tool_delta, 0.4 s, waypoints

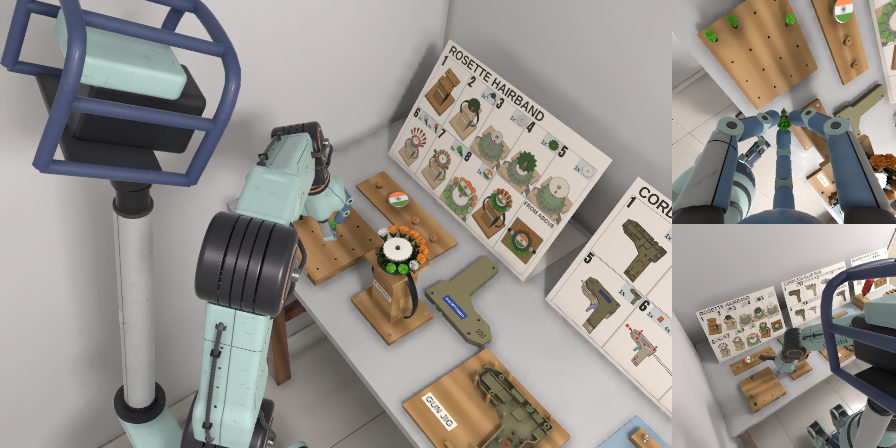R -12 992 840, 19 96 20, 89 -8 -45, 14, tips 0 -14 146, 13 8 146, -14 8 146. Base. Camera 1959, 0 76 65, 100 0 0

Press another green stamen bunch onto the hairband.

R460568447492522509486t500503499i498498499m502498499
